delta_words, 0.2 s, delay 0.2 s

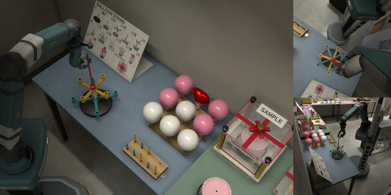R -269 1258 1088, 47 80 37, -63 60 -49, 3, tips 15 33 124, 16 59 125, 6 44 73. Base. Camera 1597, 1 82 58, 100 -1 0

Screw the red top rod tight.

R left 1 down 1 away 4 cw 50 close 3t502512497i501489497m500500496
